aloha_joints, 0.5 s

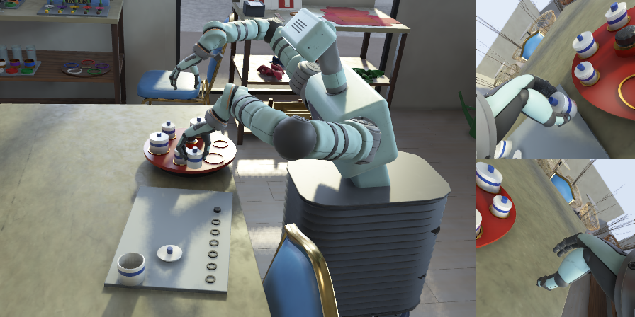R joints 127 106 -90 119 -113 73 -161, 558 -333 151, 0 0 -100, 100 9 0, 57, tips 13 4 105, 17 74 105, 3 74 105. L joints 125 70 -85 123 96 -85 101, 561 105 114, 0 1 -100, -98 17 0, 35, tips 13 -15 104, 18 -63 105, 3 -63 105. Torso joints 66. Base. Camera 675 1303 765, -17 -86 -48, -99 16 7
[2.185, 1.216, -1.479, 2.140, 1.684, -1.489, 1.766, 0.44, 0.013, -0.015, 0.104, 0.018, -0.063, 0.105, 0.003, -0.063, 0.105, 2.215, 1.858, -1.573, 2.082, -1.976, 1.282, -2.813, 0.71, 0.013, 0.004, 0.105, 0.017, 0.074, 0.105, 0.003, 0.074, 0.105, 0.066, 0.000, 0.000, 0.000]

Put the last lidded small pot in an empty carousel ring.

[2.279, 0.930, -1.455, 2.138, 1.727, -1.527, 1.903, 0.25, 0.014, -0.028, 0.101, 0.017, -0.055, 0.104, 0.003, -0.058, 0.104, 2.215, 1.858, -1.574, 2.082, -1.975, 1.281, -2.813, 0.71, 0.013, 0.004, 0.104, 0.017, 0.074, 0.105, 0.003, 0.074, 0.105, 0.066, 0.000, 0.000, 0.000]
